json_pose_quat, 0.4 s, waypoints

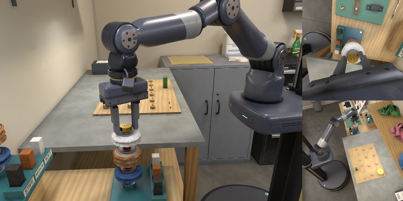R 638 301 1020, 0 0 -100, 93 37 0, 41. Base. Camera 653 862 1302, -14 -92 -36, -99 15 -2
{"arm": {"position": [0.638, 0.301, 1.020], "rotation": [0.002, 0.562, 0.827, -0.001], "gripper": 0.041}, "base": [0.000, 0.000, 0.000]}

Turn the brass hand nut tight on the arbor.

{"arm": {"rotation": [0.002, 0.185, 0.983, -0.001]}, "base": [0.001, 0.000, 0.000]}
